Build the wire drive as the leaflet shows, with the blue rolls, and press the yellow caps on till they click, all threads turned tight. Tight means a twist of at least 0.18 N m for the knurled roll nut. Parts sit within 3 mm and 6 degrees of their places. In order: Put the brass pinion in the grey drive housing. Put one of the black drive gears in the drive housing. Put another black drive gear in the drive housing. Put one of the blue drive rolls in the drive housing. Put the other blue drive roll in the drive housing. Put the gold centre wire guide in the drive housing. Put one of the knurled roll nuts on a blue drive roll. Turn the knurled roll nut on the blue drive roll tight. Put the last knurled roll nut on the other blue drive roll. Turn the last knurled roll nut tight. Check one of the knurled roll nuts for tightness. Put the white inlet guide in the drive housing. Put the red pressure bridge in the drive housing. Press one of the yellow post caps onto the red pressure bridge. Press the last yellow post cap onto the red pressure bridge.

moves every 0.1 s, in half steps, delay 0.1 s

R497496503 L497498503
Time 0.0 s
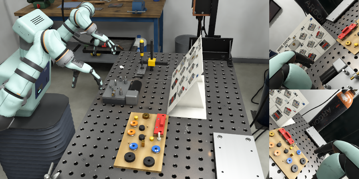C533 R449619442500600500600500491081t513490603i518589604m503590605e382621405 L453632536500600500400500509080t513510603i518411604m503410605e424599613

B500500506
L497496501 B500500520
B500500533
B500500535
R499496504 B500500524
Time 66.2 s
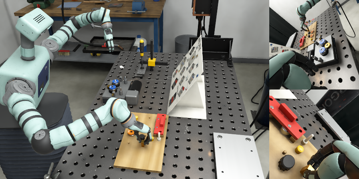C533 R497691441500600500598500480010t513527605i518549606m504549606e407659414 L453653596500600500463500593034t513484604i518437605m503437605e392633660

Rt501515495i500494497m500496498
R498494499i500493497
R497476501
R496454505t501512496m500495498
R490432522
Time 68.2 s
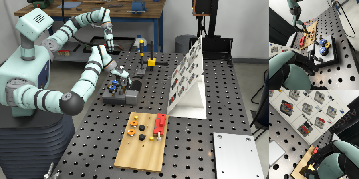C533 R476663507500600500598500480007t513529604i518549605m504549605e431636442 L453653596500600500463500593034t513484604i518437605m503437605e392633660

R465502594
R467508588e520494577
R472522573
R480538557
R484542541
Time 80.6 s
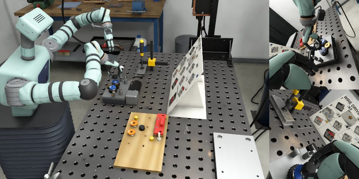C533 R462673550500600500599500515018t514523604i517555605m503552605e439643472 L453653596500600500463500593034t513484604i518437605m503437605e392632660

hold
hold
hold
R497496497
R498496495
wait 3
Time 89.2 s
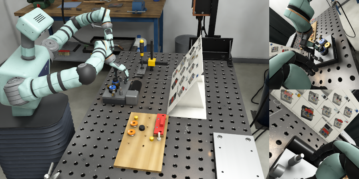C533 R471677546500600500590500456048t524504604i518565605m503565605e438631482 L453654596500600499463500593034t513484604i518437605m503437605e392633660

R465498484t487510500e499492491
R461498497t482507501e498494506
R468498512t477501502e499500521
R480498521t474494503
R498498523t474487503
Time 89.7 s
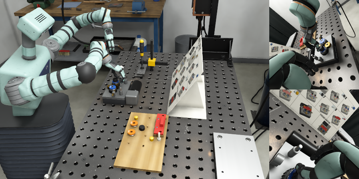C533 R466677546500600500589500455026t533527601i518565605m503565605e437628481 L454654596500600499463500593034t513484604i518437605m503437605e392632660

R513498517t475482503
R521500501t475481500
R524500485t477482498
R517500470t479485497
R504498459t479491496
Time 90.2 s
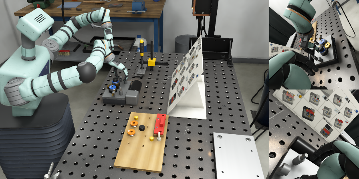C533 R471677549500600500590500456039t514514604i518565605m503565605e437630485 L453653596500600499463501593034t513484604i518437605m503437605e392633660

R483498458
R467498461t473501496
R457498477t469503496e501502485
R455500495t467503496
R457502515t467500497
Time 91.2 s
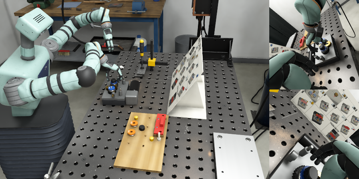C533 R461678549500600499599500484043t492509601i518565605m503565605e439635478 L452653595500600500463501593034t513484604i518437605m503437605e392632660

R502500501500408500500t518504503
R498496499501408498500t512503501
R497496497503408499500t507502501
R499498497502408501500t504503500m501503501e486562478
R501498498500408500500t502503500
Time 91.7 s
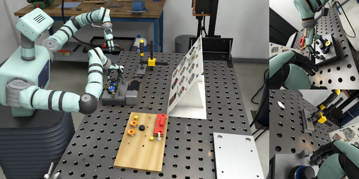C533 R461678549500600499576500565041t512511604i518565605m503565605e438658464 L453653596500600499463500593034t513484604i518437605m503437605e392633660

R501498498500408500500e495536509
R501498498502408501500
R499498497502410501500t500502500
R496496499500410500500t499501500
R496496499500416500500t499500500e506486555
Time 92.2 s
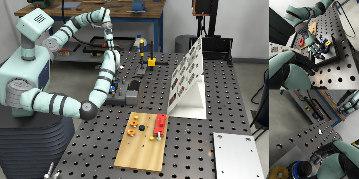C533 R462678549500600500498500600039t514514604i518565605m504566605e437666467 L453653596500600500463500593034t513484604i518437605m503437605e392633660

R498496499500448500500t499499500
R498496499500482500500
hold
hold
Rt500503500i500498501m500497500
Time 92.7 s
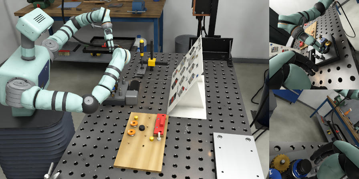C533 R462678549500600500458500591039t513513604i518565605m504566605e438663474 L453653596500600500463500593034t513484604i518437605m503437605e392633660

R499498497t500505500i500496501m500495500
Ri500496500m500495500
Rt500504500i500494500m500495500
Rt500504500i500494500m500495500
Ri500495500m500495500
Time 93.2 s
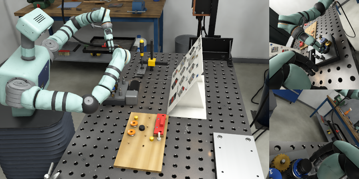C533 R462678549500600500458500591030t513518604i518560605m504561605e438663474 L453653596500600500463500593034t513484604i518437605m503437605e392633660

Rt499504500i500494500m500495500
Rt499504500i500494500m500495500
Rt500504500i500494500m500495500
Rt500504500i500499500m500495500
Rt500499500m500495500
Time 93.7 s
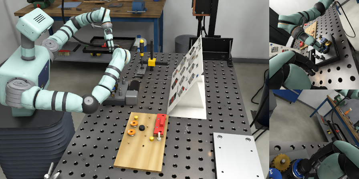C533 R462678549500600500458500591017t513523605i518553606m504553605e438663474 L453653596500600500463500593034t513484604i518437605m503437605e392633660

Rt500499500m500495500
Rm500495500
Rm500494500
Rt501504499i500496499m500499499
Rt501510498i499492498m500499499
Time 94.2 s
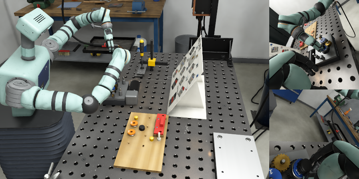C533 R462678549500600500458500591014t512522605i518553606m504545606e438663474 L453653596500600500463500593034t513484604i518437605m503437605e392633660

R497496497500508500500t501511497i499491497m500500498
R497496497500544500500m500499499
R497496497501584498500t502510497i500491497m500498499
R494496498501600498500t503511497i500492497e493510453
R492496499502604501500t504513496i500492497m500498499
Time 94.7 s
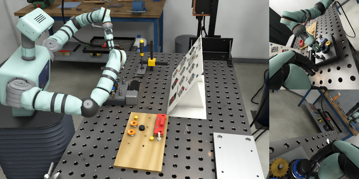C533 R462678549500600499490501600006t510527603i517548605m504543604e437665468 L453654596500600499463500593034t513484604i518437605m503437605e392633660

R493494502502606501500t506514496i499491497m500498499e502478477
R493494502501604498500t508515496i499491497m500498499
R490494503501604498500t510515495i499491496m500497499
R488496504501604498500t510512496e513438536
R487496506501604498500t511512496i500492497m500493498e510428556
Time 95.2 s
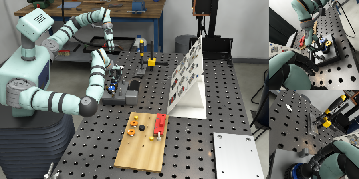C533 R463678548499600499578501562000t503536601i517543603m504544604e438656463 L453653595500600500463500593034t513484604i518437605m503437605e392632660

R487496508501604498500i500492497
R489496509501604498500
R490496505498598499500t510503500i499492497m501488494
R491496501498562499500m502487494
R492496497t506499502
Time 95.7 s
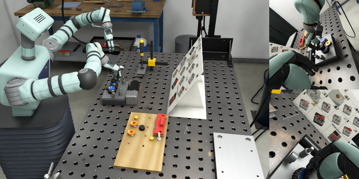C533 R462678549500600500596500470000t508548596i517538602m502549608e438631481 L453653596500600500463500593034t513484604i518437605m503437605e391632660

R492496497500504500500m502485493
hold
hold
Rt504492504i500502500m498492495
Rt503478507i501516503m499506498
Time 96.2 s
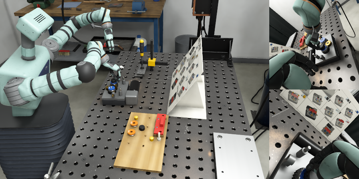C533 R463678549500600499592500461000t510548597i517538602m505548608e437628484 L453653596500600500463500593034t513484604i518437605m503437605e392632660

Rt502468508i501524504m499513498
Rt502464508i501522503
Rt503458508i500518502m499511499
Rt501455506
Rt495459502i500503500
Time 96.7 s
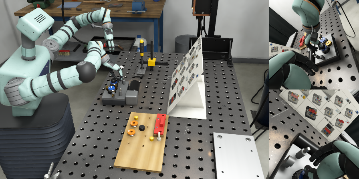C533 R463678549500600500592500461027t518523604i518563606m503563606e437628484 L453654596500600499463500593034t513484604i518437605m503437605e392632660

Rt497491500
Rt498509500
Rt499515501
hold
Rt500505500
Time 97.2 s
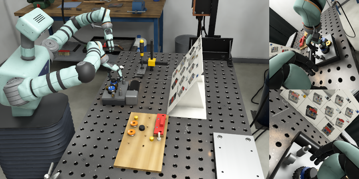C533 R462678549500600500592500461042t513510605i518564606m503565605e437628484 L453653596500600500463500593034t513484604i518437605m503437605e392633660

hold
R495496496
R488498492
R481498489500492500500
R486498493500456500500e513550456
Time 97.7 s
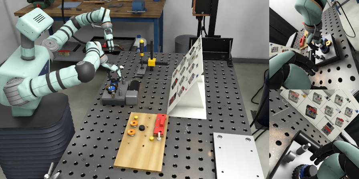C533 R460678548500600500593500462038t513513605i518564606m503565605e437628483 L453653596500600500463500593034t513484604i518437605m503437605e392632660

R492498497500416500500e518602430
R499498496502400501500e509622425
R500498494502396501500
R499498496500396500500
R498498499501396498500e485588463
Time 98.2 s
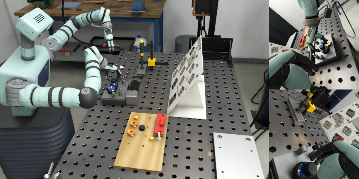C533 R459678548499600499591501542038t513513605i518564606m503565605e439650467 L453653596500600500463500593034t513484604i518437605m503437605e392632660

R498498499501396498500
R501498498502396501500e489554496
R501496498501396503500
R499498497502396501500e500520532
R499498497500396500500
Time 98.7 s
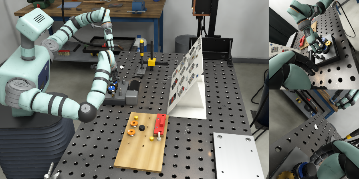C533 R459678548499600499514501599038t513513605i518564606m503565605e436666463 L453653596500600500463500593034t513484604i518437605m503437605e392633660

R498498499500402500500
R498496499503440499500
hold
R497496497500498500500
hold
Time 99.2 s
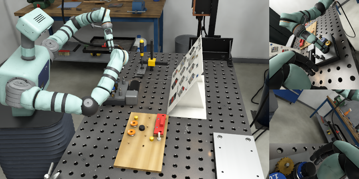C533 R459678548500600500458500591038t513513605i518564606m503565605e437664471 L453653596500600500463500593034t513484604i518437605m503437605e392632660

hold
hold
hold
Rt500505500i500495500m500495500
hold
Rt500505500i500494500m500495500
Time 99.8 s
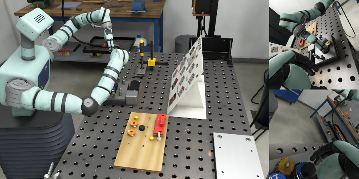C533 R459678548500600500458500591036t513514605i518563606m503564605e438664472 L453653596500600500463500593034t513484604i518437605m503437605e392633660

Rt500505500i500494500m500494500
Rt500505500i500494500m500494500
Rt500501500i500494500m500494500
Ri500494500m500494500
Ri500499500m500494500
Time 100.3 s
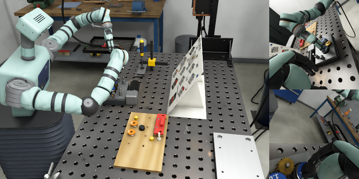C533 R459678548500600500458500591022t513520605i518554606m503555606e438664471 L453653596500600500463500593034t513484604i518437605m503437605e392633660

Rm500494499
Rt500507499i500495499m500498499
Rt501515496i499489497m501497498
Rt501520494i499486495m501495497
R497498497498524499500t501518495
R499496497498564499500e494518468
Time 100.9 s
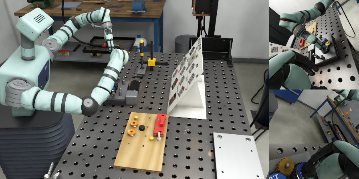C533 R459678548500600500458500591018t513521605i518552606m503551605e438664472 L453653596500600500463500593034t513484604i518437605m503437605e392633660

R499496497501590498500t502518495
R498496495501600498500t503521494i499486495m500493497
R497496497501602498500t503523493i499485495e498486470
R497496497501602498500t504523492i499484493m501491496
R496496499502602501500
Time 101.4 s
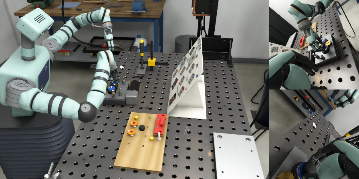C533 R460678548500600499536501593017t512522605i518552606m503551605e436665462 L453653596500600499463500593034t513484604i518437605m503437605e392633660

R494496498502602501500e514444522
R494494498501578498500
R496494499499536497500
Rt507522493m500490496
hold
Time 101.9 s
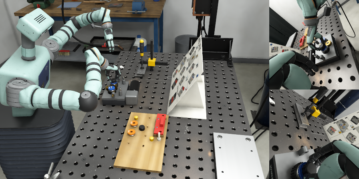C533 R460678548500600500590500544016t510522604i519551605m504552605e439653465 L453653596500600500463500593034t513484604i518437605m503437605e392633660

R494496498500500500500
hold
hold
R494496500500530500500
R494496500500562500500
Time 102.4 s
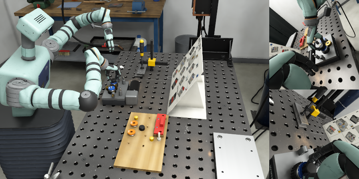C533 R460678548500600500590500544016t512523604i519552605m503551605e439653465 L453653596500600500463500593034t513484604i518437605m503437605e392633660

R493496502500572500500
R493496502500574500500t506520493i498483494m501491496
R493494502500574500500
R493494502500570500500
R495494502498544499500e490464541
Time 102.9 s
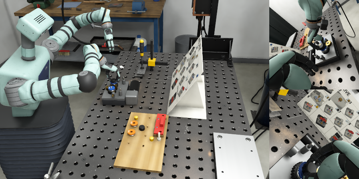C533 R460678547500600500598500480016t513523604i520552606m503552605e439633477 L453653596500600500463500593034t513484604i518437605m503437605e392633660

hold
hold
hold
Rt505515496i497487495m500492497
Rt502505499i499495499m500497499
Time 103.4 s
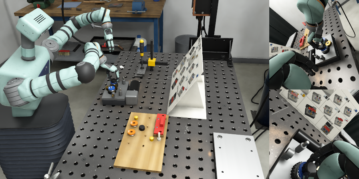C533 R460678547501600500592499461016t513523604i520552606m504552606e437628482 L453653596500600500463500593034t513484604i518437605m503437605e392633660

Rt500499500i501500500m500501500
Rt500499500i501501500
Rt500498500i500501500m501501500
Rt500498499i500502499m501501499
Rt500495500i500506499m500505499
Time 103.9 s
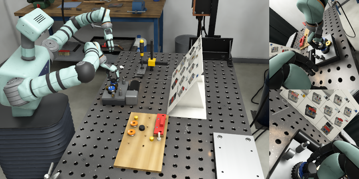C533 R459678548501600500592499461021t512521604i521555606m503556606e437628483 L453653596500600500463500593034t513484604i518437605m503437605e392633660

Rt500491500i499512499m500510499
Rt500494501i498509500m500510499
Rt500497500m500505500
Ri498500500m500501500
Rm500499500
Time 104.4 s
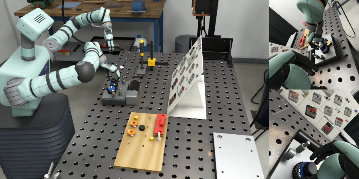C533 R459678548500600500592499462039t512514605i519565606m504566605e437628483 L453653596500600500463500593034t513484604i518437605m503437605e392633660

R497498497500494500500m500499500
R496498499499456502500m500499500
R498498499501416503500
R499498496502400501500
R500498494501396498500
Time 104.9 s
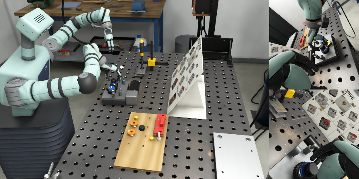C533 R459678548499600499600501503038t512514604i518565605m504565605e439637475 L453653596500600499463500593034t513484604i518437605m503437605e392633660

R499498497501396498500e489608445
R498496499502394501500
R498496499502394501500
R499498497503396499500e487554495
R499498497502396501500
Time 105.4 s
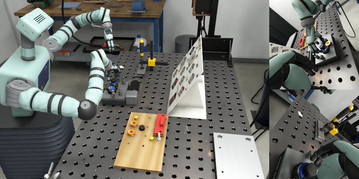C533 R459678548500600499551501586038t512514604i518565605m504565605e437662462 L453653596500600499463500593034t513484604i518437605m503437605e392633660

R499498497500396500500e500518532
R499498497500396500500
R498498499502404501500
R498494499503440499500
hold
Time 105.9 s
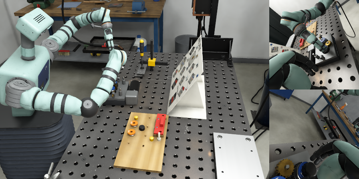C533 R459678548500600500462500592038t512514604i518565605m504565605e437665470 L453653596500600500463500593034t513484604i518437605m503437605e392633660

hold
R497498497
hold
hold
R498498499
hold
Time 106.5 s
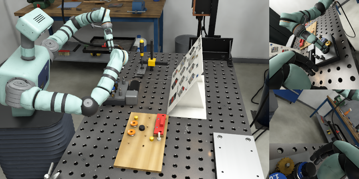C533 R459678548500600500458500591038t512514604i518565605m504565605e437664471 L453653596500600500463500593034t513484604i518437605m503437605e392633660

hold
Rt500502500i500497500m500497500
Rt500505500i500495500m500495500
Ri500494500m500495500
Rt500504500i500494500m500495500
Rt500504500i500494500m500495500
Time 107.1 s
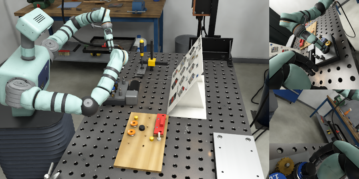C533 R459678548500600500458500591029t512518604i518559606m504560605e437664471 L453653596500600500463500593034t513484604i518437605m503437605e392633660

Ri500494500m500495500
Rt500499500i500494500m500495500
Ri500498500m500495500
Ri500499499m500495500
Rm500495500
Rt500502500i500498500m500499500
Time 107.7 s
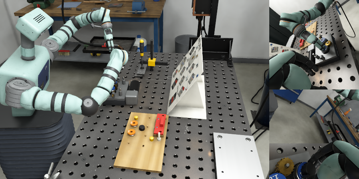C533 R459678548500600500458500591022t512518604i518554605m504551606e437664471 L453653596500600500463500593034t513484604i518437605m503437605e392633660

Rt501509498i500493498m500498498
Rt501516497i499489497m500496498
Rt501515496i499489496m500495497
R499496497500506500500m500495498
R499498497500542500500t501513497e496514482
R499498497498582499500
R497496497500598500500t502514496i500489496e494508456
